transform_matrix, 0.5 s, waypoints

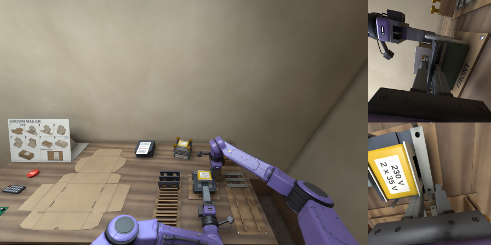R 551 -250 922, 0 0 -100, 98 -18 0, 27. L 460 -179 916, 98 -17 -2, -1 1 -100, 16. Base. Camera 138 -14 1564, 82 -13 -56, -16 -99 0
right matrix: 0.176 0.984 -0.001 0.551 0.984 -0.176 -0.001 -0.250 -0.001 -0.001 -1.000 0.922; gripper: 0.027
left matrix: -0.174 -0.014 0.985 0.460 -0.985 0.010 -0.174 -0.179 -0.007 -1.000 -0.016 0.916; gripper: 0.016
base: 0.000 0.000 0.000

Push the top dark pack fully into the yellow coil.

right matrix: 0.177 0.984 -0.001 0.536 0.984 -0.177 -0.001 -0.308 -0.001 0.000 -1.000 0.943
left matrix: -0.173 -0.025 0.985 0.437 -0.985 0.003 -0.173 -0.175 0.001 -1.000 -0.025 0.919
